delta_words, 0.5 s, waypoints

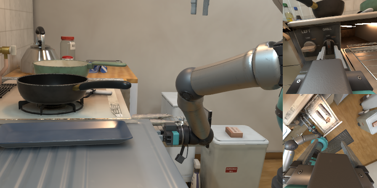R 206 -48 1188, 0 100 0, 60 0 80, 80. L -7 359 994, -99 1 -12, -12 1 99, 28. Camera 1061, 1 21 98, 100 -4 0

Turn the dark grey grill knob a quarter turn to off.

R right 0 L left 7 near 2 ccw 1 close 28
